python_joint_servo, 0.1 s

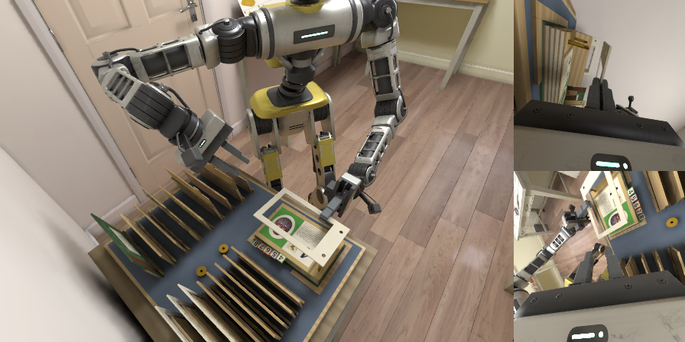R joints 75 82 -67 106 -57 79 9, 392 -292 249, 7 61 -79, 27 -77 -57, 24. L joints 23 12 -57 80 6 15 -65, 481 -117 97, 56 -82 15, -1 17 99, 2. Torso joints 386. Base. Camera 804 -340 642, -69 14 -71, 28 96 -7
right.servo_j([1.306, 1.431, -1.165, 1.852, -0.997, 1.386, 0.149])
right.gripper.move(0.024)
left.servo_j([0.407, 0.206, -0.989, 1.392, 0.112, 0.262, -1.139])
left.gripper.move(0.002)
torso.move(0.386)
base.move(0.000, 0.000, 0.000)

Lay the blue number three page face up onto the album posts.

right.servo_j([1.301, 1.548, -1.154, 1.988, -1.057, 1.409, 0.082])
left.servo_j([0.455, 0.234, -1.048, 1.392, 0.088, 0.191, -1.131])
left.gripper.move(0.000)
